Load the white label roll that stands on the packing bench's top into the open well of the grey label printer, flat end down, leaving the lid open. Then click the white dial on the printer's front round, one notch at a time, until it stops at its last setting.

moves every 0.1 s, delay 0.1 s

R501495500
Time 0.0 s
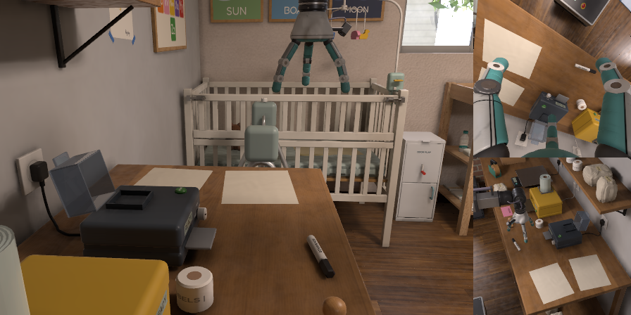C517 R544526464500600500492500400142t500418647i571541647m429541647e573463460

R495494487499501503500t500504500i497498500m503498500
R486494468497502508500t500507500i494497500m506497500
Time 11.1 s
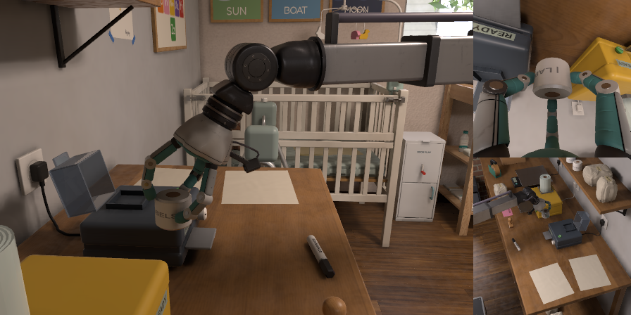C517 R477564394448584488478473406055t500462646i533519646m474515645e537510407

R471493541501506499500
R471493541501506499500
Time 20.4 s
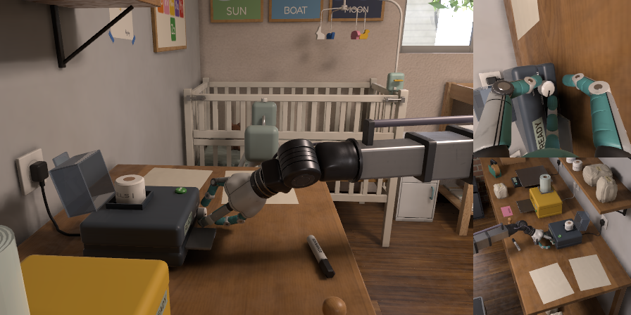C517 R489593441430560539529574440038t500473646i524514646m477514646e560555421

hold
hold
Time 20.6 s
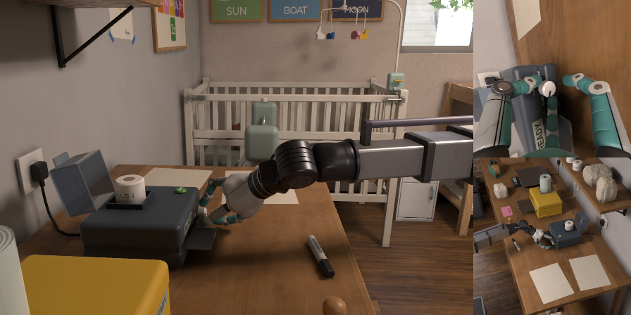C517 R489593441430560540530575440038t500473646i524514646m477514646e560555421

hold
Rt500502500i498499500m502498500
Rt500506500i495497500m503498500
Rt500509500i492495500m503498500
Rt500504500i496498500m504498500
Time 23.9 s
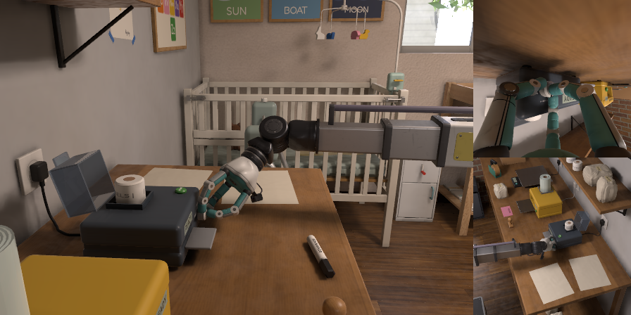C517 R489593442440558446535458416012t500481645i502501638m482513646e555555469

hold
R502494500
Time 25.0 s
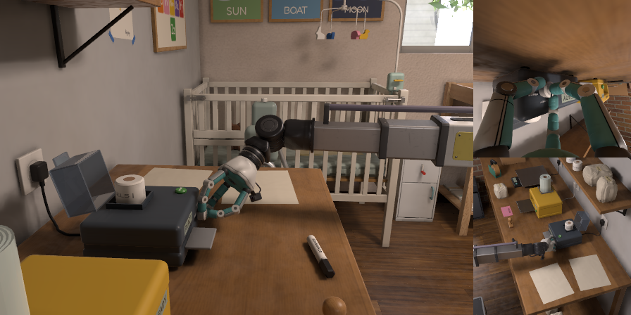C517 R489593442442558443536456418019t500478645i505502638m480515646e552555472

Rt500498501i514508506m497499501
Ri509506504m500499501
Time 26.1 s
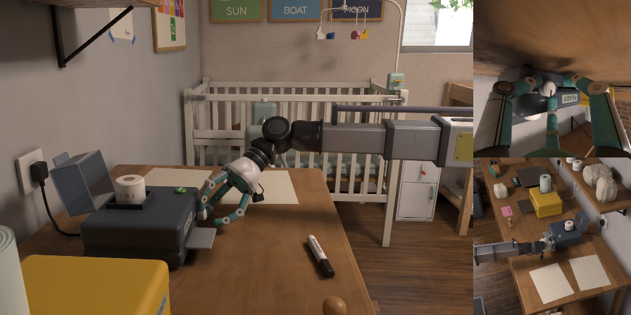C517 R489593442433558455532468411038t500473646i523513647m476514647e558555465

R502493497515508508500
R502493497516506507500
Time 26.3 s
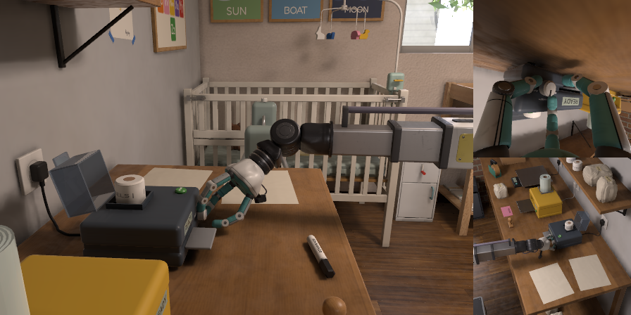C517 R489593441426558465528480406038t500473646i523513647m476514647e562555459

R502494498517504506500
R502494498517504505500
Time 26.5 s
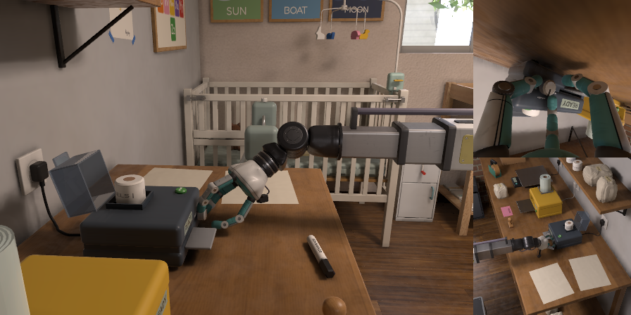C517 R489593441424558472526489404038t500473646i523513647m476514647e564555457

R502493498518503504500
R501493498518502504500
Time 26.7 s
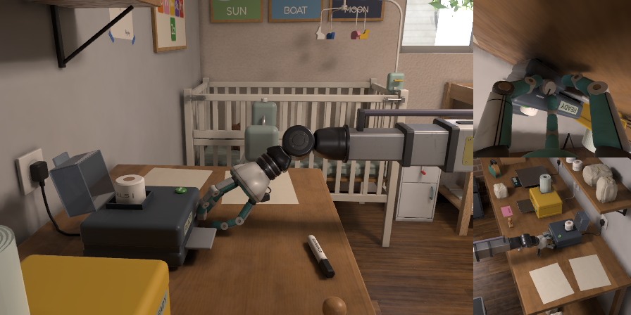C517 R490593441421558482524502403038t500473646i523513647m476514647e566555452

R501494498518501503500
R501495498518501501500
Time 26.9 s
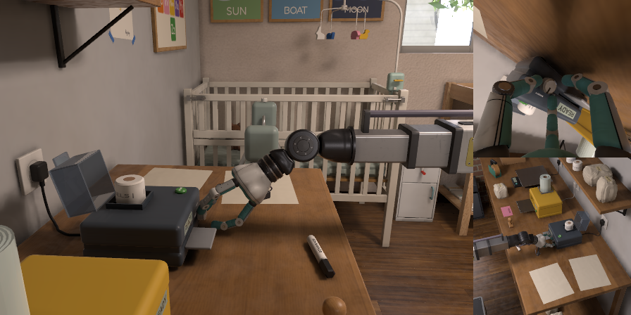C517 R490592441419558490523516404038t500473646i523513647m476514647e567555447

R501494498519501500500
R500494499519500499500
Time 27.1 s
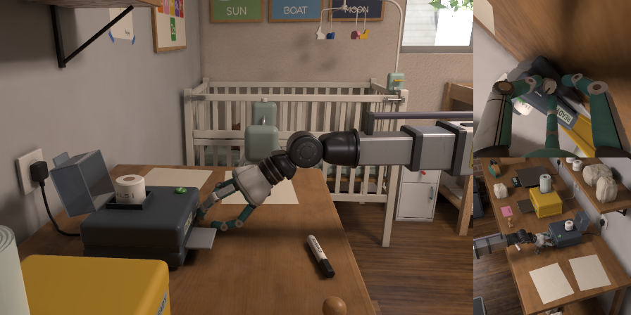C517 R490593441419558499522529407038t500473646i523513647m476514647e568556443

R500495499518500498500
R500495499518500497500
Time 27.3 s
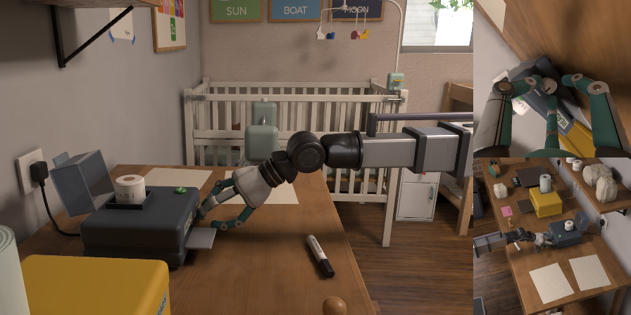C517 R490593441419558508522544413038t500473646i523513647m476514647e567555437

R500495499518501496500
R500495498518501495500
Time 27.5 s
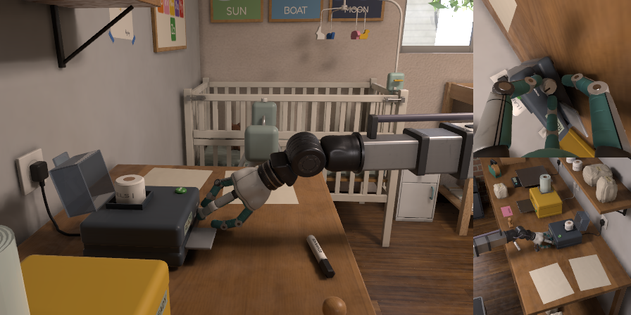C517 R489593441420558514523552418038t500473646i523513647m476514647e567555435

R499495499518501494500
R499494499517502494500
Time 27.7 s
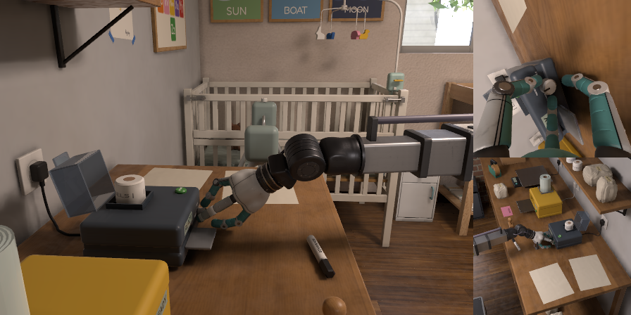C517 R489593441422559523525562425038t500473646i523513647m476514647e565555430

R499494499516503493500
R500494498515503492500
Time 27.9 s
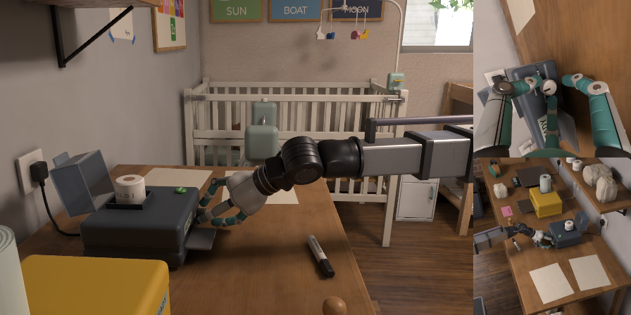C517 R489593441425559531526569433038t500473646i523513647m476514647e563555426

R500494500510502495500
hold
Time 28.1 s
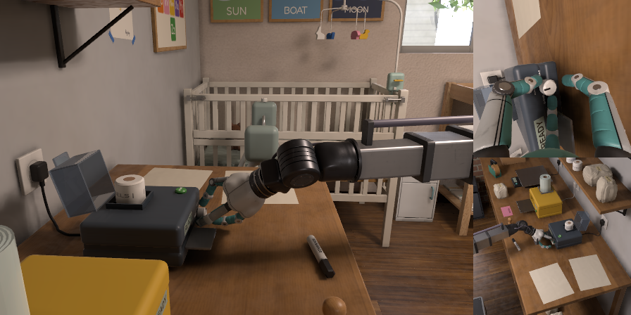C517 R489593441429559539529575440038t500473646i523513647m476514647e561555422

hold
hold
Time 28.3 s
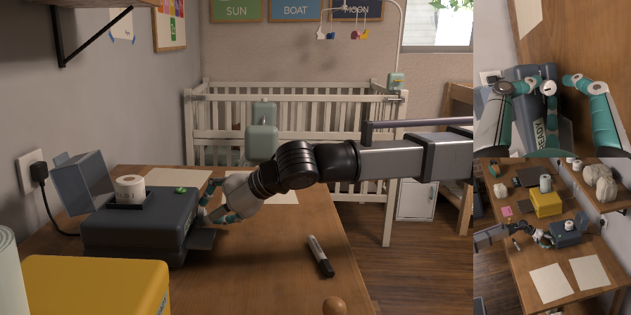C517 R489593441429558540529575441038t500473646i523513647m476514647e560556420

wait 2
Rt500503500i497498500m503498500
Rt500504500i495497500m505497500
Rt500504500
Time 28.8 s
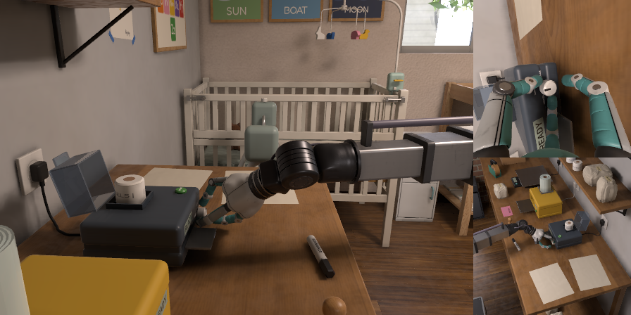C517 R489593441429558540529575441033t500476646i521512647m478513647e560556421

Rt500504501i495497500m505497500
Rt500504501i496498500m501499500
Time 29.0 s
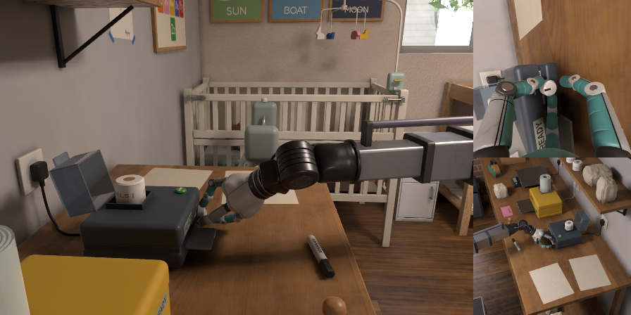C517 R489593441429558540529575441029t500477646i519511647m480512647e560556421

Rt500503499i496497498m505497498
Rt500509495i489494494m513492493
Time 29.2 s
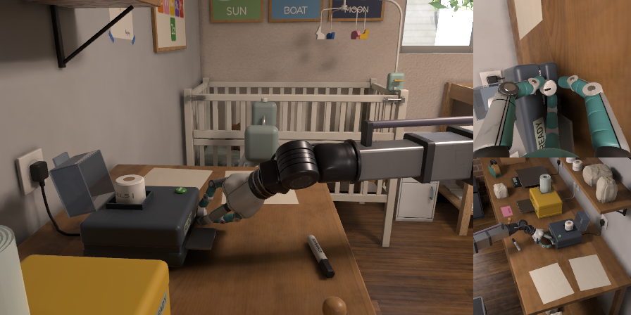C517 R489593441429558540529575441027t500478648i517510647m480512648e560556421

Rt500515492i483490489m521488488
R501495500496499501500t500515492i484491490m521488488
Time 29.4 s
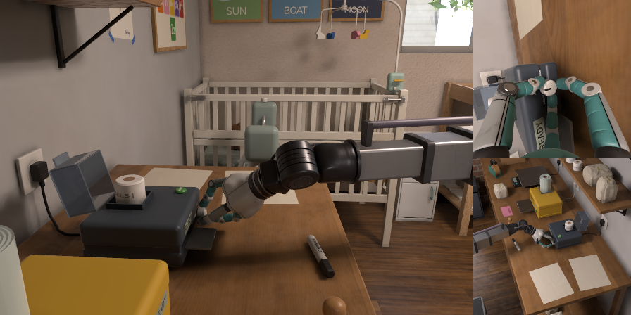C517 R489593441429558540529575441021t500479646i511506644m482511646e560556421

R502496501489498504500t500516492i488493492m521486487
R502496501484498506500t500518491i491495495m522486486
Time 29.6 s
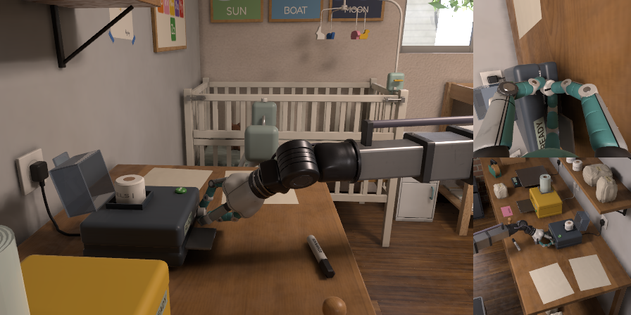C517 R489593441428559537528573438016t500479646i506503640m483511646e560556421

R501495501481498507500i492496496
R501495502480498506500i493498497m520485487
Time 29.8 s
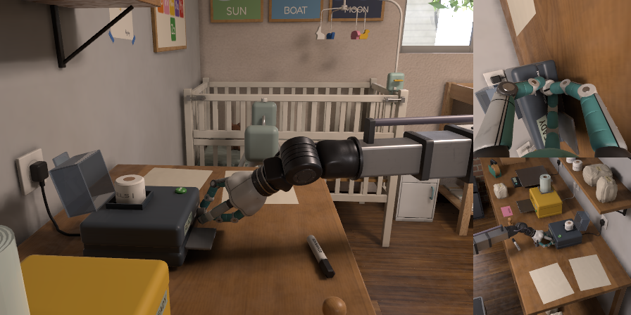C517 R489593441425559529526567430014t500479646i505502639m484511646e562555425

R501496502480499505500
R500496502480500503500
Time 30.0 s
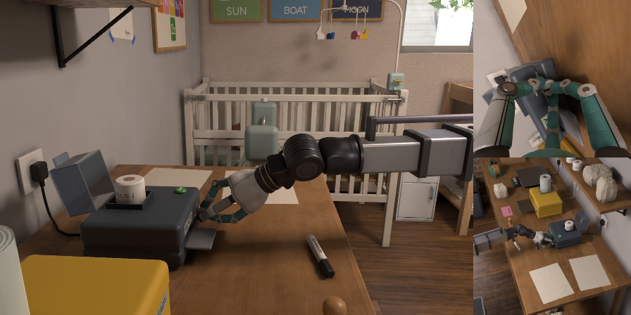C517 R489593441422559519524557422014t500479646i505502639m484511646e564556430

R500496501480500502500
R500495501480500501500i494498498m519484487
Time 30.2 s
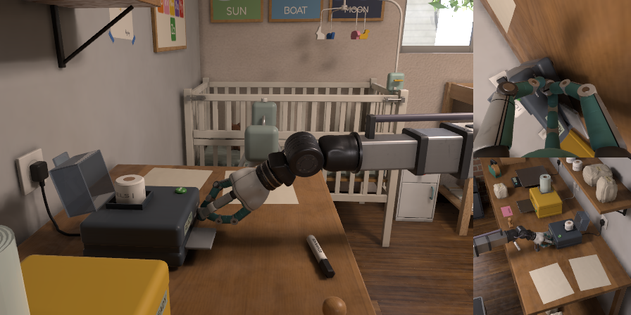C517 R489593441420559509523543413014t500479646i505502639m484511646e566556437

R500495501480500501500
R500495501479500500500t500519490m519483486
